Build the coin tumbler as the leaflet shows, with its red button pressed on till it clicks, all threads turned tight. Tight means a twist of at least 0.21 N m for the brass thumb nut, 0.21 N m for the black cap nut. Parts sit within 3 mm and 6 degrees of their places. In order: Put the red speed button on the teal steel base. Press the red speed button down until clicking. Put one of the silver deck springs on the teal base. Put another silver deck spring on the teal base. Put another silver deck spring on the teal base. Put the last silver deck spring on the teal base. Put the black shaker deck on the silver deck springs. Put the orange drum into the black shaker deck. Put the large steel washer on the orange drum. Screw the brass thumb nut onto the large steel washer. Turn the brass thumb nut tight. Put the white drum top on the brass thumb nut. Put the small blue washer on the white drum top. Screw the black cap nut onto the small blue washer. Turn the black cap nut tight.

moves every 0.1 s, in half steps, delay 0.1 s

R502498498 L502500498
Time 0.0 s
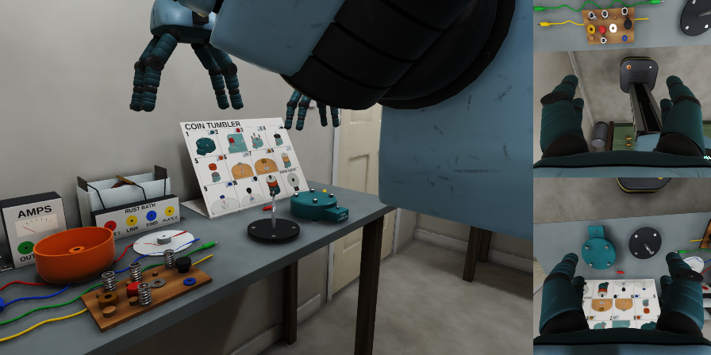C514 R528512441500600500424500435112t519434631i519566631m481566631r481434631e604469444 L474499362500600500576500565112t519566631i519434631m481434631r481566631e453458289

B501497501
B503489504
B506479508
B509468511
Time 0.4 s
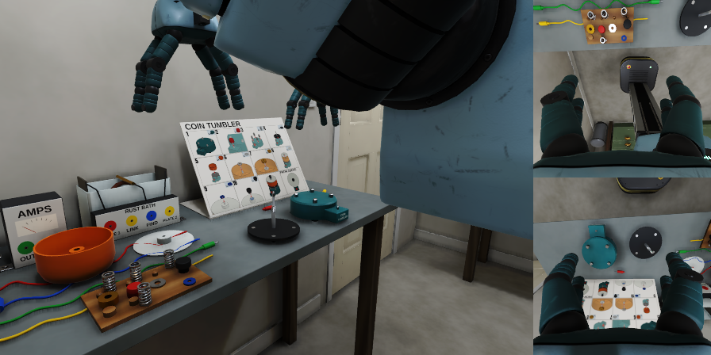C514 R528512444500600500425500434112t519434631i519566631m481566631r481434631e605469448 L475500363500600500575500566112t519566631i519434631m481434631r481566631e456458292

B512459514
B514450518
B516444520
B518439522
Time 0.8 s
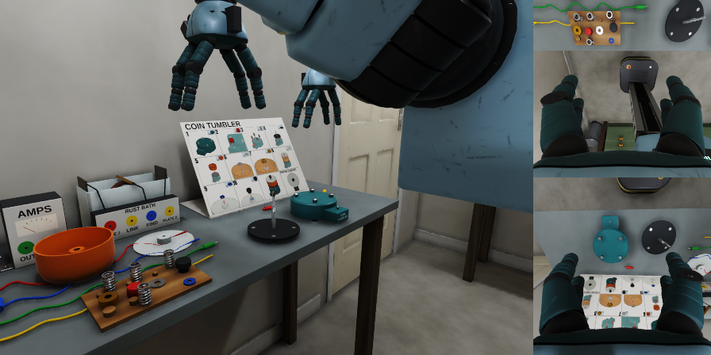C514 R534512460500600500428500430112t519434631i519566631m481566631r481434631e610470468 L485499377500600500572500570112t519566631i519434631m481434631r481566631e469457304

B519437523
B520436523
B519436523
B518439522
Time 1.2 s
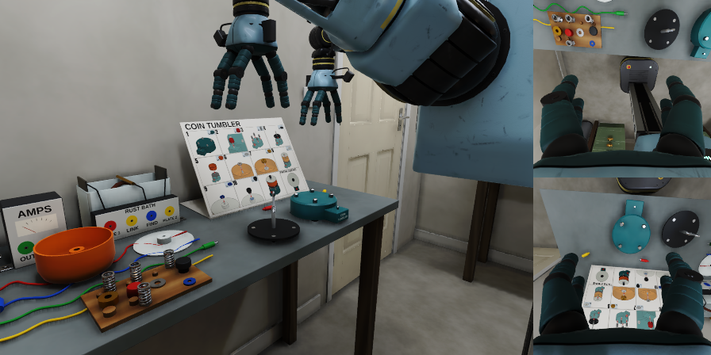C514 R540512482500600500433500425112t519434631i519566631m481566631r481434631e615469494 L497499396500600500567500575112t519566631i519434631m481434631r481566631e485458321

B516443521
L501498494 B515449518
B513457515
B510466512
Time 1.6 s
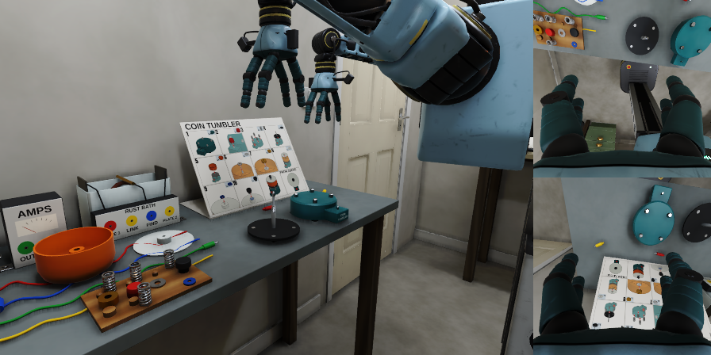C514 R544512500500600500438500422112t519434631i519566631m481566631r481434631e618469516 L506499411500600499562501578112t519566631i519434631m481434631r481566631e498458336

B507476509
B504487505
R500498492
hold
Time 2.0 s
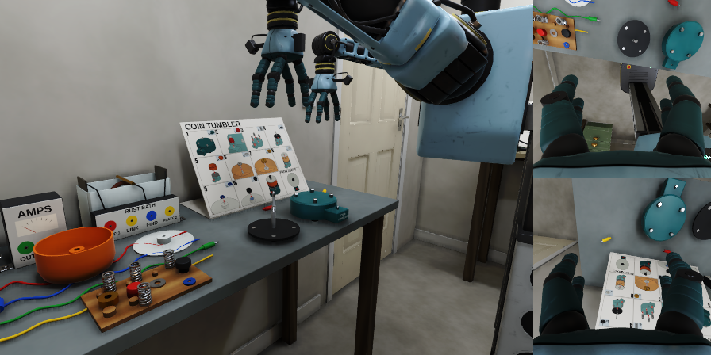C514 R545512505500600500439500421112t519434631i519566631m481566631r481434631e618469523 L508499416500600499561501579112t519566631i519434631m481434631r481566631e502458340

hold
hold
hold
hold
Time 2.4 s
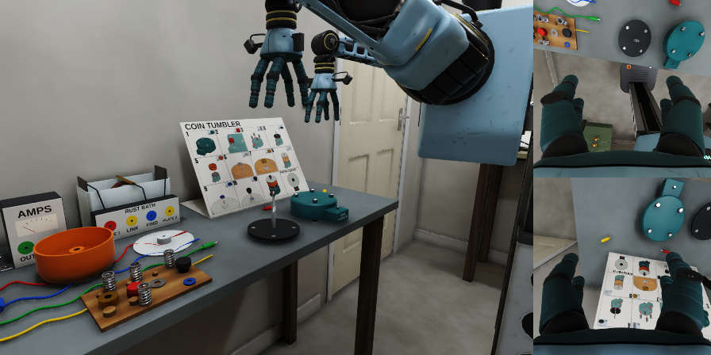C514 R545512504500600500439500421112t519434631i519566631m481566631r481434631e618470523 L508499415500600500561500579112t519566631i519434631m481434631r481566631e501458340

hold
hold
R515498514 L492498490500504500500t500495500i500505500m500505500r500495500
R531500536 L483500484498510498500t500488500i500512500m500512500r500488500
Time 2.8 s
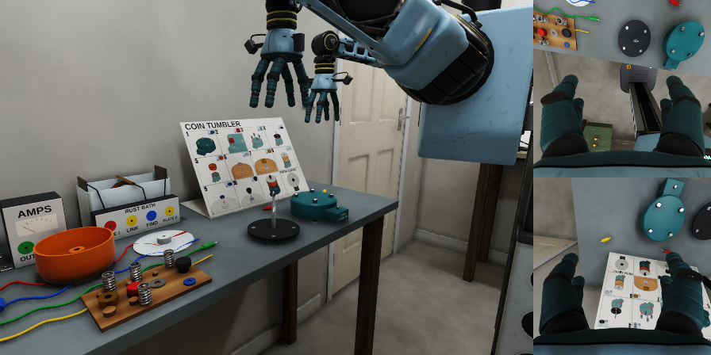C514 R545512505500600500439500421112t519434631i519566631m481566631r481434631e619470523 L507499415500600500561500579112t519565631i519435631m481435631r481565631e501458340

R552500561 L471510475497518497500t500488500i500512500m500512500r500488500
R566500579 L462520467495522495500t500489500i500511500m500511500r500489500
R573498586 L452536460493528494500t500489500i500511500m500511500r500489500
R573498586 L443546454493532494500t500489500i500511500m500511500r500489500
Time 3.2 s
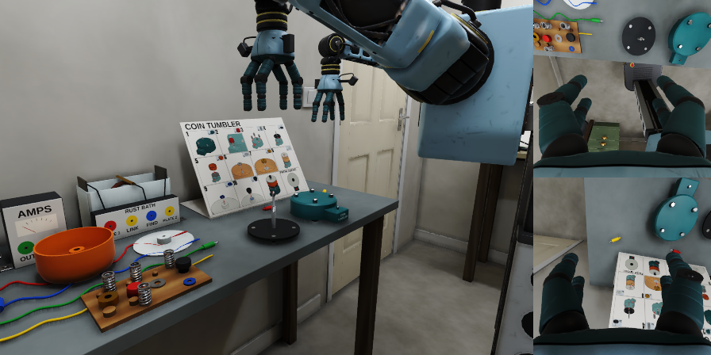C514 R554512517500600499439499421112t519434631i519566631m481566631r481434631e629472524 L501502410503600497570500571086t519550631i519448631m481448631r481552631e501462337

R563498576 L440554449493534494500t500489500i500511500m500511500r500489500
R550500559 L436556447493534494500t500489500i500511500m500511500r500489500
R533500536 L436556447491534496500t500489500i500511500m500511500r500489500
L436558447491536496500t500488500i500511500m500511500r500489500
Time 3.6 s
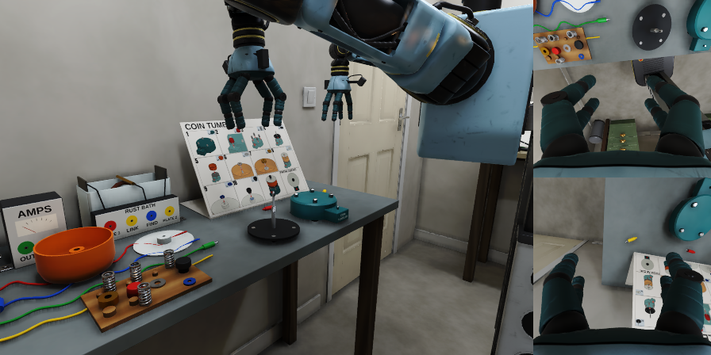C514 R562512527500600499439499421112t519434631i519566631m481566631r481434631e637474525 L491511402506600493582499557060t519537631i519461631m481461631r481539631e501469332

L436558447490536498500t500488500i500512500m500512500r500488500e504522482
L436558447490536498500t500495500i500512500m500512500r500488500
L436556449490536498500t500494500i500505500m500505500r500495500
L436556449490536498500i500506500m500506500r500494500
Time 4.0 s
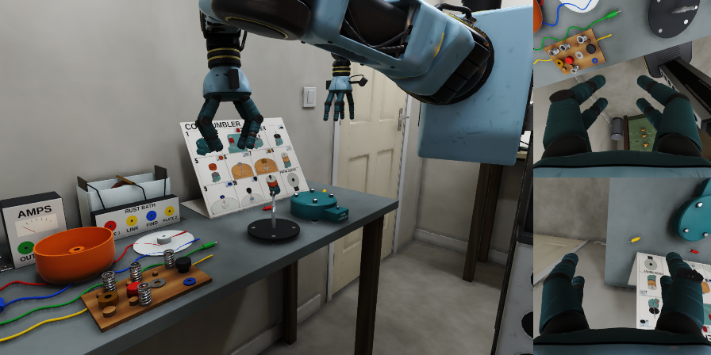C514 R563512528500600500439500421112t519434631i519566631m481566631r481434631e638475525 L481521393506599486592500539038t519527631i519473632m481473632r481527632e502473329

L438556449490536498500t500495498i500506498m500506498r500494498
L438558447490536500500t500489497i500517495m500517495r500483495
L438558447490536500500t500499500i500502500m500502500r500498500
L436558447490536500500t500502501i500498501m500498501r500502501
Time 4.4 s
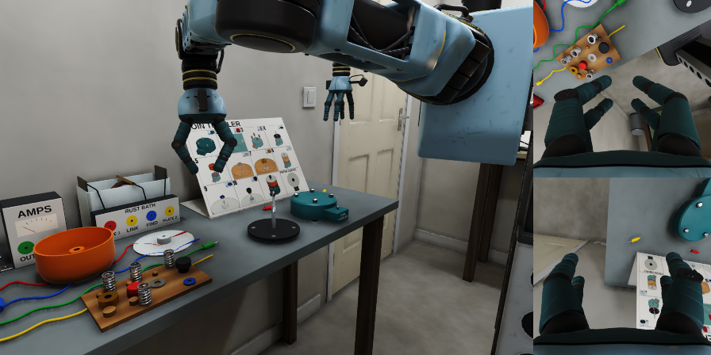C514 R563512528500600500439500421112t519434631i519566631m481566631r481434631e638475525 L470530385505598480598499520019t519518630i519483629m481483629r481517629e502477327

L436556449489536502500
L436556449489536502500
L438556449489536502500
L438556449489536502500
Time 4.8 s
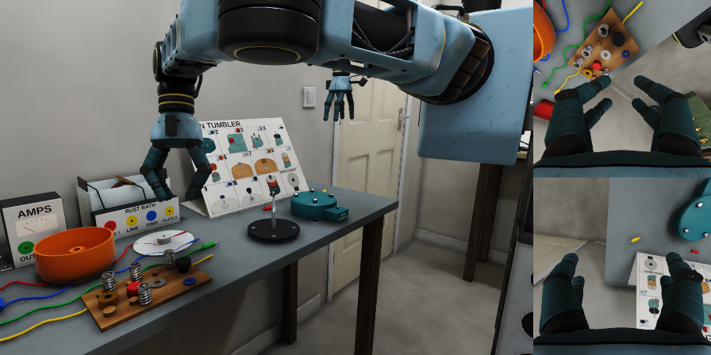C514 R563512528500600500439500421112t519434631i519566631m481566631r481434631e638475525 L460540376501596474600499500030t519523631i519477631m481477631r481523631e502479327

L438556449491536504500
L439554451491534504500
L446550457493530505500
L455548463493526505500
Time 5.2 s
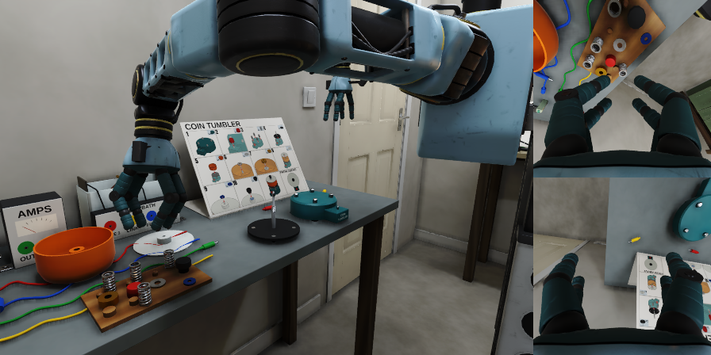C514 R563512528500600500439500421112t519434631i519566631m481566631r481434631e638475525 L450549368495595469598499481030t519523631i519477631m481477631r481523631e501481327

L467546474495520503500
L479540483497514503500
L490528491
hold
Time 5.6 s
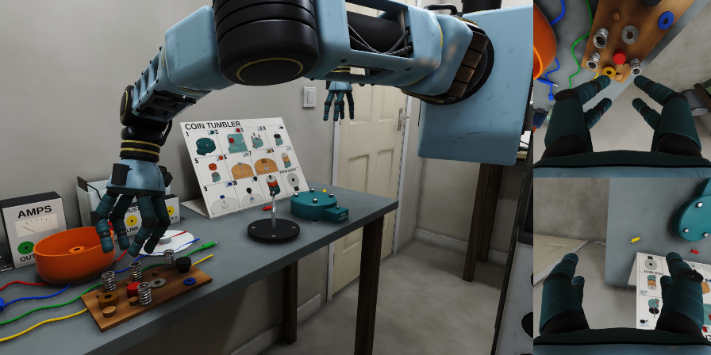C514 R563512528500600500439500421112t519434631i519566631m481566631r481434631e638475525 L445556364491594468596500472030t519523631i519477631m481477631r481523631e501483328

hold
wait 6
R504498499 L504496499
hold
hold
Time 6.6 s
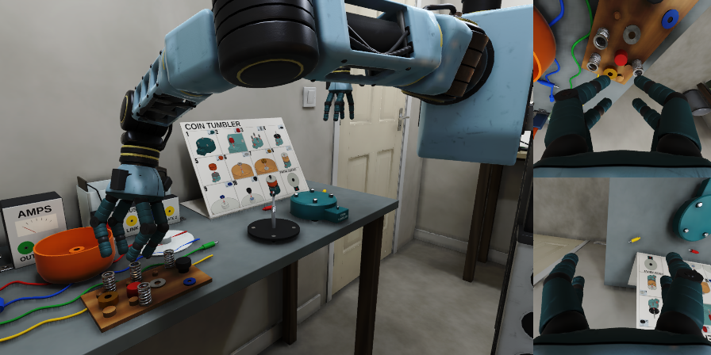C514 R563512528500600500439500421112t519434631i519566631m481566631r481434631e638475525 L445556364490594468596500471030t519523631i519477631m481477631r481523631e501483328

hold
hold
L499508496493502503500
L495518493489502504500
L494534490487502503500
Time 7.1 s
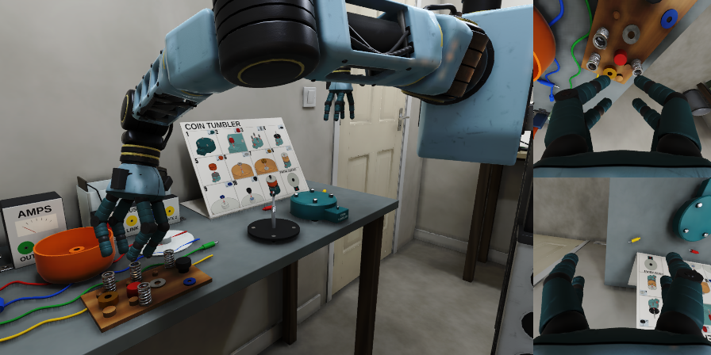C514 R563512528500600500439500421112t519434631i519566631m481566631r481434631e638475525 L445557364489593466596500471030t519523631i519477631m481477631r481523631e500483329

L495544493489502504500
L499536496
L500520498
hold
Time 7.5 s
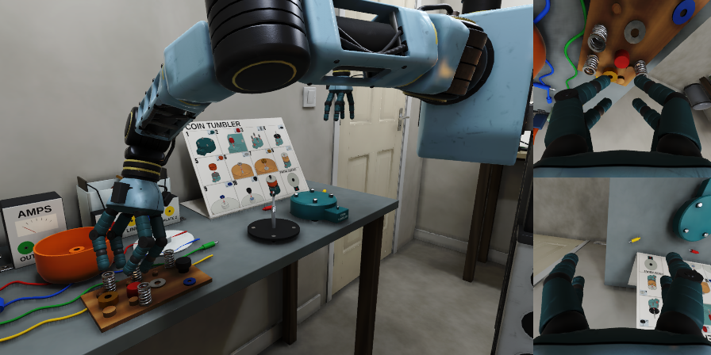C514 R563512528500600500439500421112t519434631i519566631m481566631r481434631e638475525 L444563363488591461595500470030t519523631i519477631m481477631r481523631e499484332

hold
hold
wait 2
L504506509500504500500
L507514516500508500500
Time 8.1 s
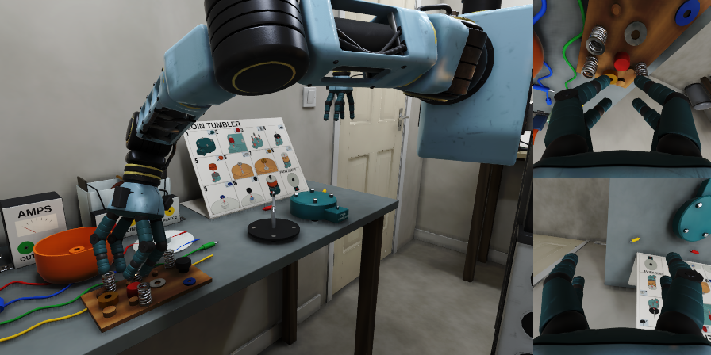C514 R563512528500600500439500421112t519434631i519566631m481566631r481434631e638475525 L444564363487591461595500470030t519523631i519477631m481477631r481523631e499484332

L506526512
L502536500
L498540491
Re500500500 L498540489e497520505
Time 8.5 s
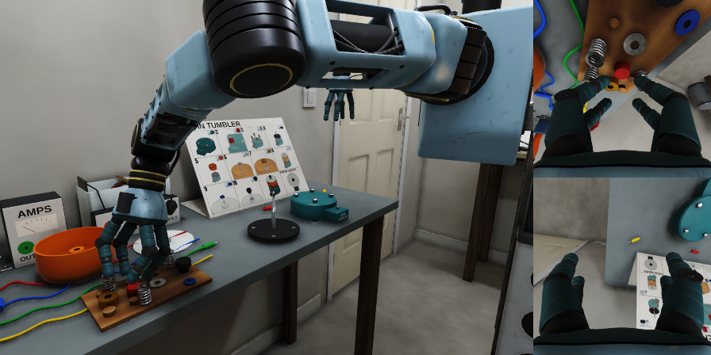C514 R563512528500600500439500421112t519434631i519566631m481566631r481434631e638475525 L444568364486591461594500466030t519523631i519477631m481477631r481523631e498486334

L500528492
L501514494502500500500
hold
hold
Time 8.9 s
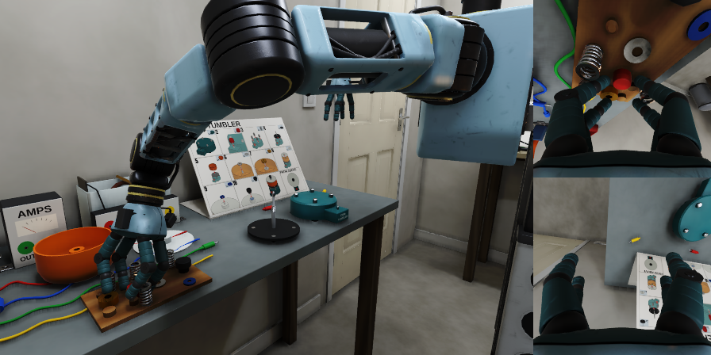C514 R563512528500600500439500421112t519434631i519566631m481566631r481434631e638475525 L444573363486591461594500466030t519523631i519477631m481477631r481523631e498488334

hold
Lt500495500i500505500m500505500r500495500
hold
Li500505500m500505500r500495500
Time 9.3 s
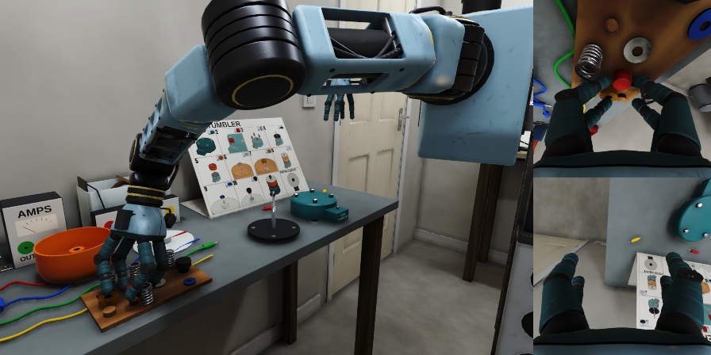C514 R563512528500600500439500421112t519434631i519566631m481566631r481434631e638475525 L444573363486591462594500466024t519520631i519479631m481480631r481520631e498488333

Lt500496499i500507498m500507498r500493498
Lt500492497i500514495m500513495r500487495
Lt500488495i500520492m500518492r500482492
Li500518493m500513494r500487494
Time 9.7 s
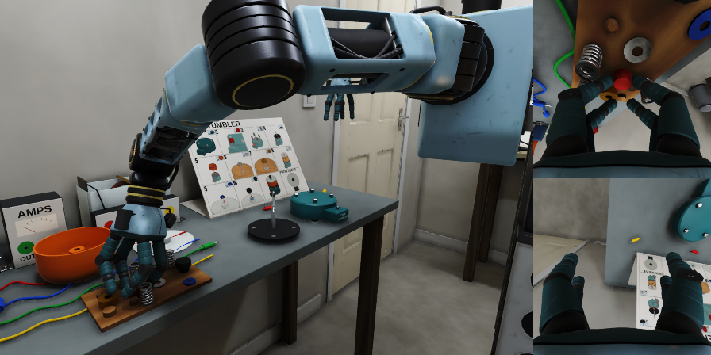C514 R563512528500600500439500421112t519434631i519566631m481566631r481434631e638475525 L444573363486591462594500466020t519518630i519482631m481491627r481509627e498488333

Lt500488496i500518493m500508497r500492497
Lt500490497i500517494m500504499r500496499
Li500516494m500503499r500497499
Lt500491498i500515495m500502500r500498500
Lt500492498i500513496m500501500r500499500
L502496500t500494499i500511497m500499501r500501501
L503476505t500495498i500509497m500497501r500503501
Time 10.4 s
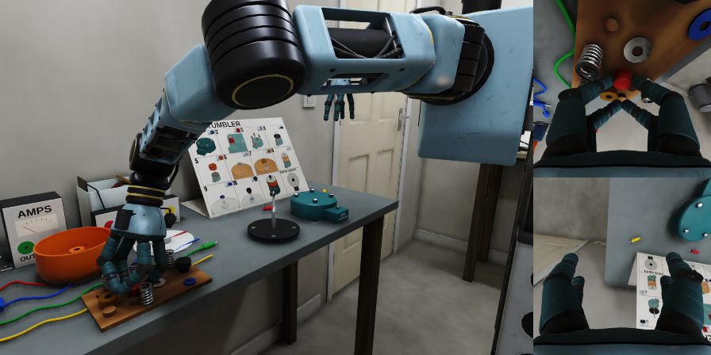C514 R563512528500600500439500421112t519434631i519566631m481566631r481434631e638475525 L444572363486591462594500466020t519518631i519482631m481493627r481507627e498488333

L509452512t500496499i500507498m500495502r500505502
L528434529500494500500t500497499i500505498m500494502r500506502
L551432546500488500500t500498500i500504499m500494502r500506502
L578448565500480500500
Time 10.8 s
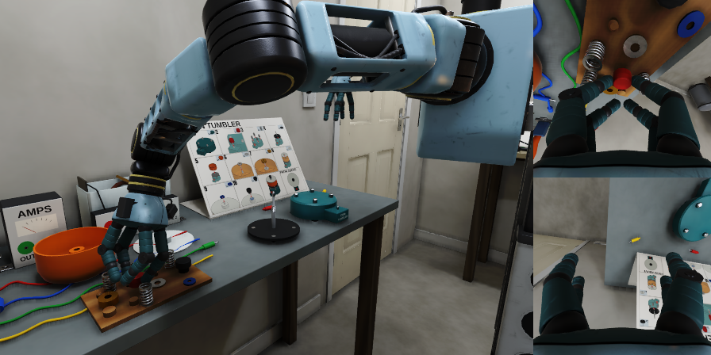C514 R563512528500600500439500421112t519434631i519566631m481566631r481434631e638474525 L446565366487591462595500468021t519518631i519481631m481488629r481512629e499486332

L597466577498474500500t500497499i500506498m500499500r500501500
L610482583498470498500t500496499m500501500r500499500
L614488585498468498500t500495498i500507498e482488543
L616490586500466498500t500495498i500508498m500503499r500497499
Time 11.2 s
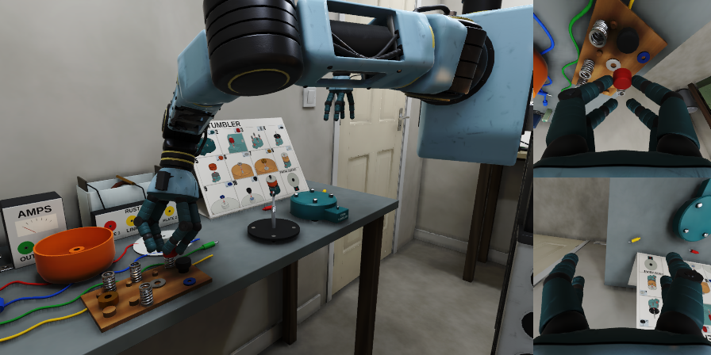C514 R563512528500600500439500421112t519434631i519566631m481566631r481434631e638474525 L461560378492591460598501481021t519519631i519481631m481486630r481514630e497484336

L618490586500466498500
L618492584500466498500
L618492586500466498500
L618492586500466498500
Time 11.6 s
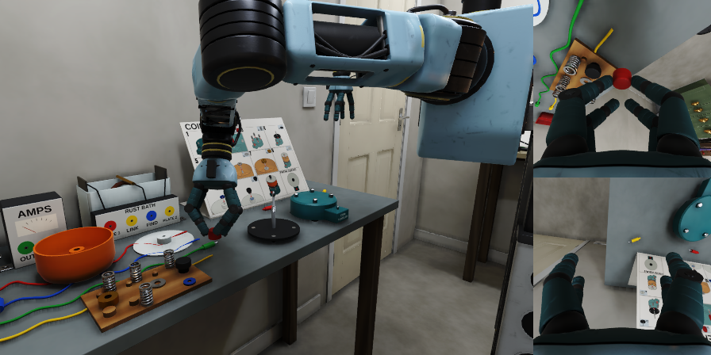C514 R563512528500600500439500421112t519434631i519566631m481566631r481434631e638474525 L479558392499591459600501500021t519518631i519481631m481489629r481511629e493483345

L620492587500466498500
L620492585500466498500t500495499i500509497m500501500r500499500e488500581
L618490586500466498500e492496588
L618490586500466498500
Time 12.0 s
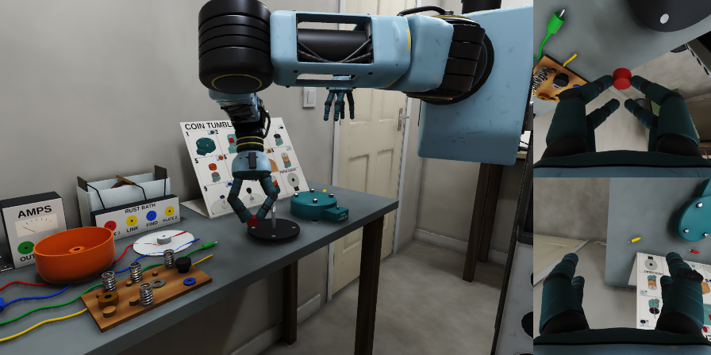C514 R563512528500600500439500421112t519434631i519566631m481566631r481434631e638474525 L498557407507591460598501518021t519518631i519481631m481489629r481511629e491483358

L618492586500466498500
L618490586500466498500t500496499i500507498m500498501r500502501
L618492584500466498500t500497499i500505498m500497501r500503501
L618492584500466498500i500504499m500496501r500504501
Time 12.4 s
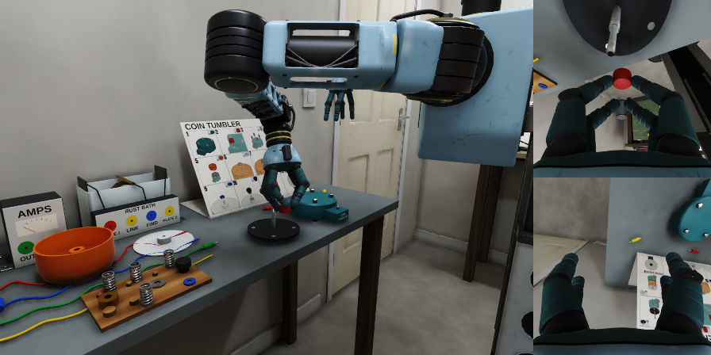C514 R563512528500600500439500421112t519434631i519566631m481566631r481434631e638475525 L516555421514591461593501536021t519518631i519481631m481489629r481511629e491484373

L618492584502466498500t500498500r500504501
L620492585502466498500
L618492584502466498500t500496499i500507498m500501500r500499500
L617496582500466498500e539508591
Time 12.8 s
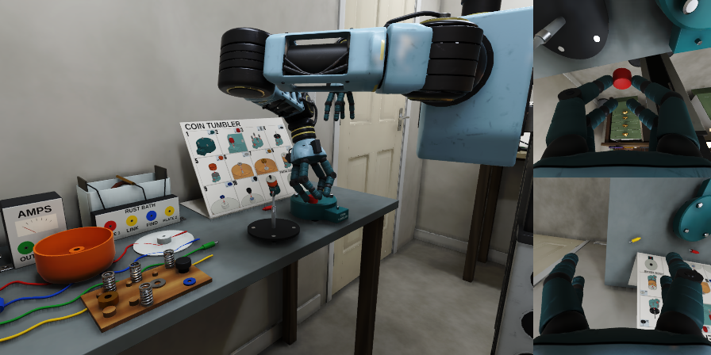C514 R563512528500600500439500421112t519434631i519566631m481566631r481434631e638475525 L535554436520591465585501552022t519519631i519481631m481486630r481515630e495486388

L608502576500468498500i500506499m500501500r500499500
L581520557502476498500t500497499i500505499m500499500
L552536534t500498499i500504499r500502500
L525534516502492498500m500498501
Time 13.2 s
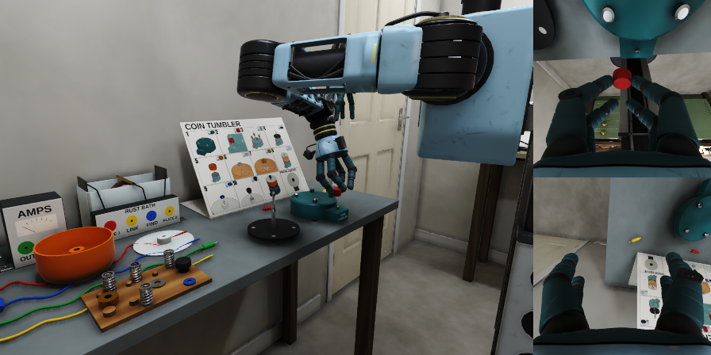C514 R564512529500600500439500421112t519434631i519566631m481566631r481434631e638475525 L550555448526591468576501565021t519518631i519481632m481487630r481513630e501488400

L511522505i500504499m500498501
Lt500496499i500506498m500501500r500499500
Lt500494499i500509497m500505499r500495499
Lt500493498i500511496m500506497r500494498
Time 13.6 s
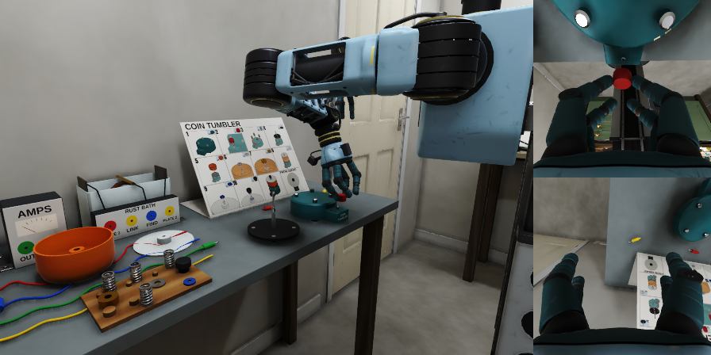C514 R563512528500600500439500421112t519434631i519566631m481566631r481434631e638475525 L552559449527591469574500567021t519519631i519481631m481486630r481515630e502490401

Lt500494498i500510497m500504498
Lt500496499i500508498m500500499r500499500
Lt500497499i500506498m500497501r500503501
Li500505499m500496502r500504502
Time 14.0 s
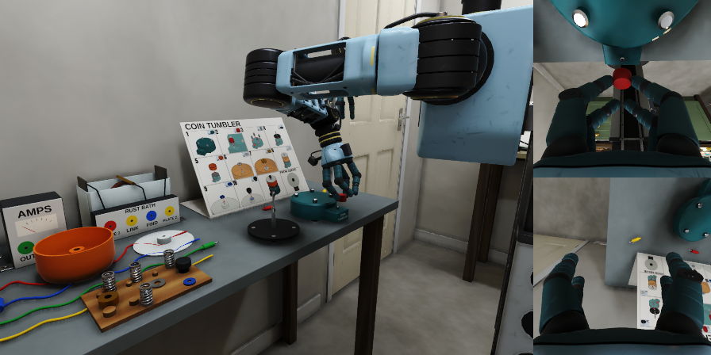C514 R564512528500600500439500421112t519434631i519566631m481566631r481434631e638475525 L553559449527591470574500567021t519518631i519481631m481490628r481510629e502490401

Lt500498500m500496502r500504502
Li500504499r500503501
Lm500498501r500503501
Li500503499m500498500
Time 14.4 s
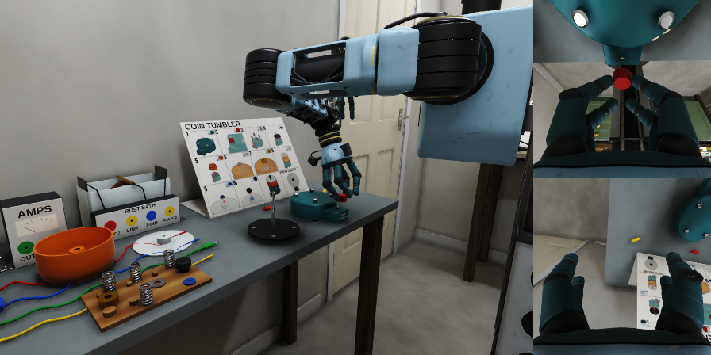C514 R564512528500600500439500421112t519434631i519566631m481566631r481434631e638475525 L553559449527591470574500567021t519519632i519481631m481486630r481514630e502490401

Lt500498499
L499500496
hold
Lr500501500
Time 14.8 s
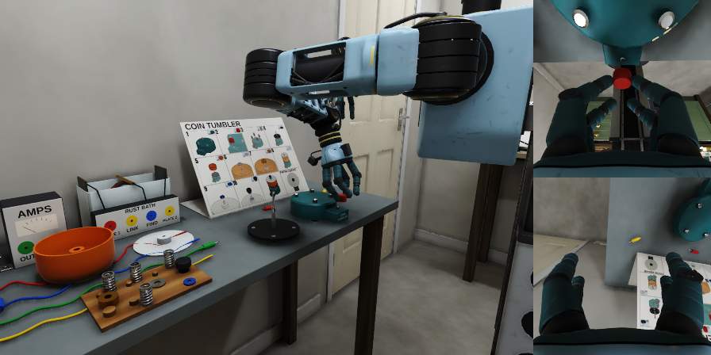C514 R564512528500600500439500421112t519434631i519566631m481566631r481434631e638475525 L552559449527591470574500567022t519519631i519481632m481484630r481515631e502490401

L499500496i500504499r500500499
Lt500497499i500505498m500502500r500499499
Lt500496499i500506498r500497499
Lt500495499i500508498m500504499r500496499
Li500508498m500504499r500496499
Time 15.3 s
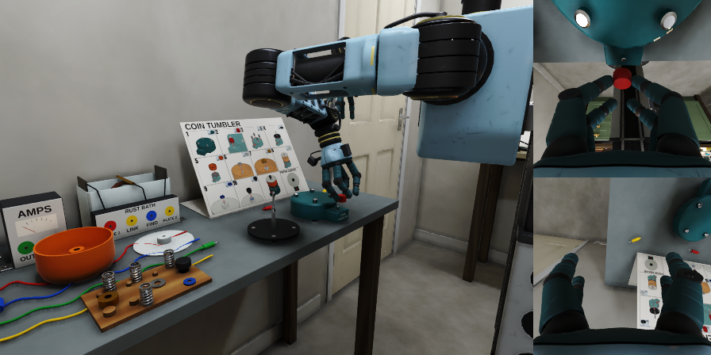C514 R564512528500600500439500421112t519434631i519566631m481566631r481434631e638475525 L552559449527591470574500567021t519518631i519481631m481486630r481514630e501490400

Lm500502499r500498499
Lt500496499i500506498m500499500r500501500
Lt500497499i500505499
Li500504499m500497501r500503501
L498504502t500498499
L491512510i500504499m500498501r500502501
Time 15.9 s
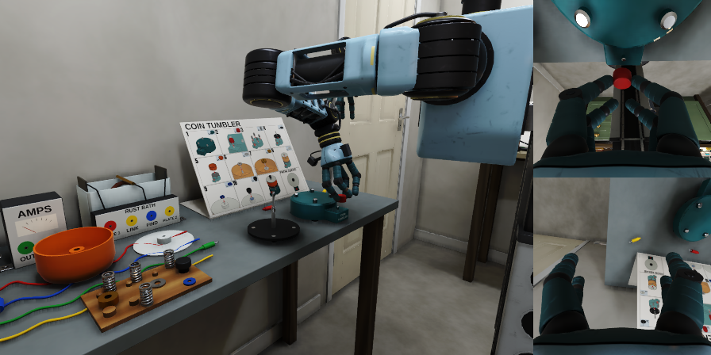C514 R564512528500600500439500421112t519434631i519566631m481566631r481434631e638475525 L552559449527591470574500567021t519518631i519481632m481486630r481514630e502490400

L488518516i500503499r500502501
L491518512
L495514505i500504499r500499500
L498510500i500505499m500501500r500499500
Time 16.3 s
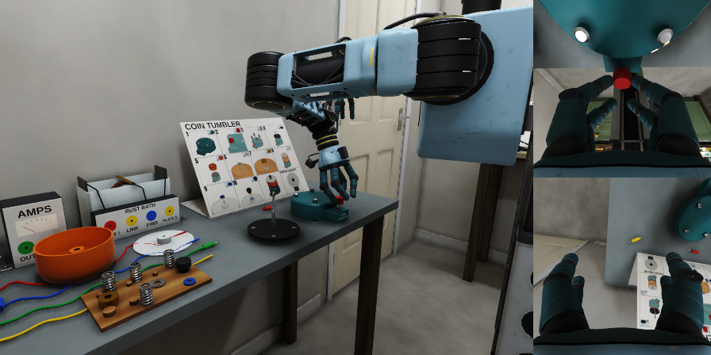C514 R564512529500600500439500421112t519434631i519566631m481566631r481434631e638475525 L551562451527591469574500567022t519519631i519481632m481485631r481515631e503492402

L500508498t500497499i500505498
L500508498
L500510498m500499500
L500512498t500498500i500504499r500501500
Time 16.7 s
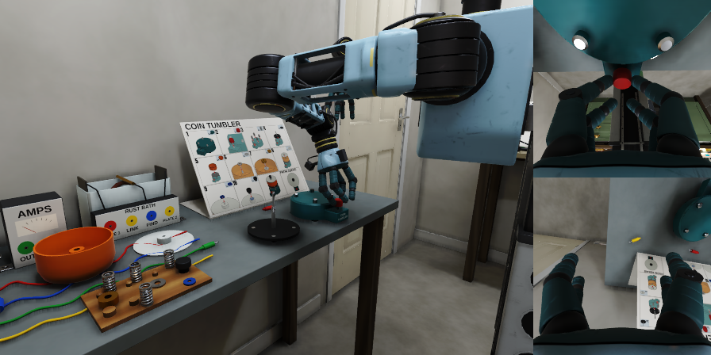C514 R564512528500600500439500421112t519434631i519566631m481566631r481434631e638475525 L551563451527591469574500567021t519518631i519481631m481486630r481514630e503492402

L500510498
Lt500497500i500505499m500501500r500499500
Lt500497499r500499500
Li500504499m500501500r500500499
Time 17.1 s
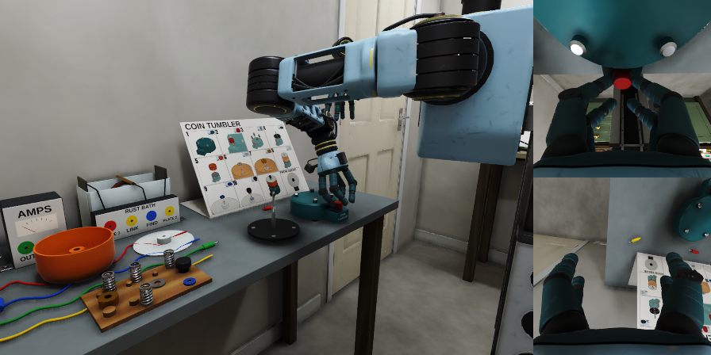C514 R564512528500600500439500421112t519434631i519566631m481566631r481434631e638475525 L551565451527591469574500567021t519519632i519481631m481485631r481515630e503493402

Lm500499500r500501500
hold
Lt500499500i500503499
Li500501500m500501500
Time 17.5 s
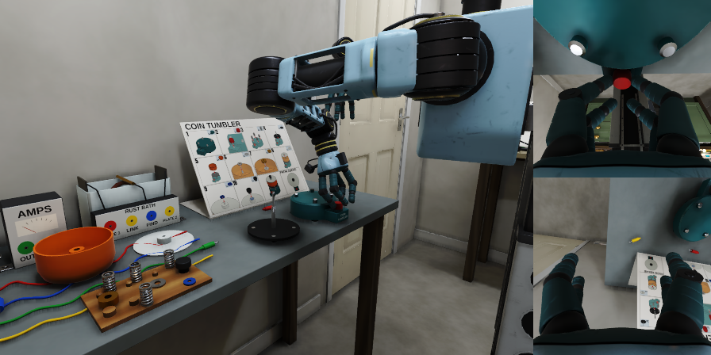C514 R564512528500600500439500421112t519434631i519566631m481566631r481434631e638475525 L551565451527591469574500567021t519518631i519481631m481485631r481515630e503493402

Lt500501500i500499500m500501500
Lt500503500i500497500m500498500r500503500
Lt500505500i500495500m500495500r500505500
Lt500505499i500495499m500491500r500507500
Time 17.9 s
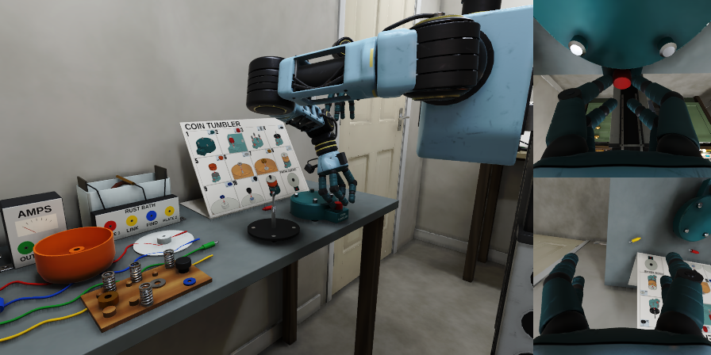C514 R564512528500600500439500421112t519434631i519566631m481566631r481434631e638475525 L551565451527591470574500567025t519520631i519479632m481485631r481516630e503493402

Lt500503500i500497500r500506501
L501500496r500505501
hold
Lr500502500
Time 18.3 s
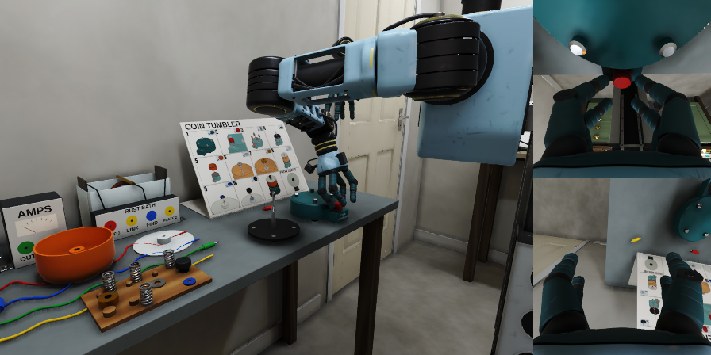C514 R564512528500600500439500421112t519434631i519566631m481566631r481434631e638475525 L551565451527591470574500567033t519524631i519476631m481477631r481523631e503493402

hold
L501496496507500504500
L503494495516500512500
L504488493531500526500
L507484489543500538500
